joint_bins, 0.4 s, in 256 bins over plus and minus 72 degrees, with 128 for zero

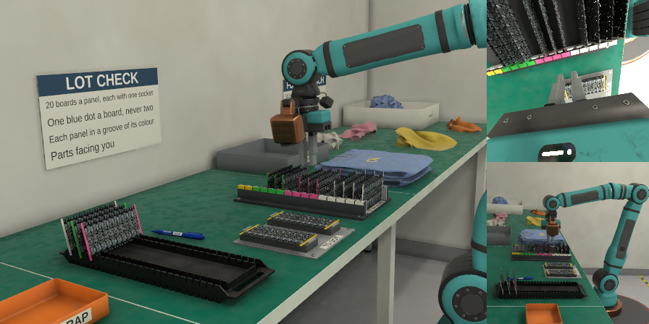R joints -27 -19 122 0 80 -82, 407 171 135, -5 -3 -100, -95 -32 5, 14. Camera -524 1111 407, 77 -61 -20, -63 -78 -3

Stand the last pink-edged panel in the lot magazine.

113 141 117 130 130 143 31
